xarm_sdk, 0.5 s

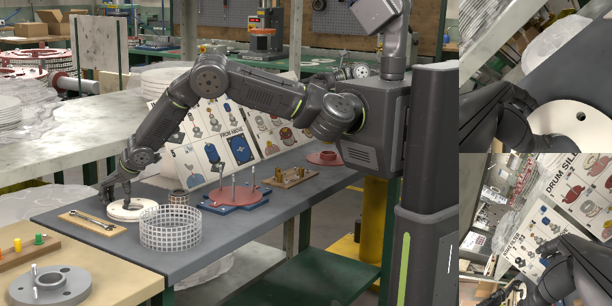R 465 -97 309, -13 99 8, 90 15 -41, 81, tips 13 -10 103, 18 89 104, 3 90 105, -11 90 102, -24 88 86. L 526 561 18, 0 0 -100, -93 -36 0, 36, tips 13 -15 104, 18 -63 106, 3 -64 105, -11 -60 102, -24 -60 92. Base. Camera -868 1276 614, 75 -60 -28, -62 -78 1
right.set_servo_cartesian([464.6, -96.6, 308.6, -78.7, -65.1, -2.8])
right.set_gripper_position(850)
right.move_thumb(12.5, -10.4, 103.3)
right.move_index(17.8, 89.0, 104.3)
right.move_middle(3.3, 89.6, 105.3)
right.move_ring(-10.6, 89.9, 102.2)
right.move_little(-23.6, 87.9, 85.8)
left.set_servo_cartesian([525.8, 560.6, 18.0, 180.0, -0.1, -68.9])
left.set_gripper_position(380)
left.move_thumb(13.3, -14.8, 104.4)
left.move_index(17.7, -63.2, 105.6)
left.move_middle(3.0, -63.6, 104.9)
left.move_ring(-10.7, -60.1, 101.6)
left.move_little(-23.6, -60.3, 91.9)
base.move(0.0, 0.0, 0.0)

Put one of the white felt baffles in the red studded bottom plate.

right.set_servo_cartesian([464.5, -96.8, 308.6, -78.5, -65.1, -3.0])
left.set_servo_cartesian([527.4, 524.7, 103.3, 180.0, 0.0, -74.5])
left.set_gripper_position(220)
left.move_thumb(14.3, -40.3, 97.4)
left.move_index(17.0, -47.7, 102.1)
left.move_middle(3.9, -57.1, 103.4)
left.move_ring(-10.3, -57.1, 101.6)
left.move_little(-23.6, -60.4, 91.9)
base.move(0.2, 0.1, 0.0)
